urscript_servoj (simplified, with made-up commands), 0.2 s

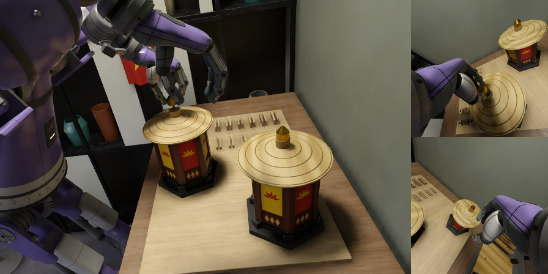R joints 137 66 -86 120 -94 81 -135, 463 -219 375, 0 0 -100, 98 18 0, 34, tips 15 22 124, 21 72 125, 4 71 125, -12 72 122. L joints 139 20 -100 132 78 -94 124, 379 9 270, 0 0 -100, -97 -24 0, 18, tips 15 -30 124, 24 -63 126, 6 -63 125, -10 -43 56. Torso joints 459. Base. Camera 510 -646 564, -8 84 -54, 99 0 -15
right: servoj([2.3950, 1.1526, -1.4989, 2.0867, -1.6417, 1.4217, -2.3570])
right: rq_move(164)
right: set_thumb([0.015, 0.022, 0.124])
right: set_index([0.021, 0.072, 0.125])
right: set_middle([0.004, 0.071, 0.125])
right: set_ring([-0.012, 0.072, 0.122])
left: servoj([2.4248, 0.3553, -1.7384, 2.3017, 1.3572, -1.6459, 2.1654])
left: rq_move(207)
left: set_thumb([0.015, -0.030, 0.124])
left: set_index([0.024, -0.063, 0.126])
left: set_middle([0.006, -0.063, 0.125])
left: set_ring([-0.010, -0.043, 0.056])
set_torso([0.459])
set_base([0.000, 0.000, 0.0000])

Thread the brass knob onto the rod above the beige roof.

right: rq_move(163)
right: set_middle([0.004, 0.072, 0.125])
left: rq_move(248)
left: set_thumb([0.017, -0.041, 0.122])
left: set_index([0.023, -0.055, 0.123])
left: set_middle([0.006, -0.059, 0.124])
set_base([0.000, 0.000, -0.0001])
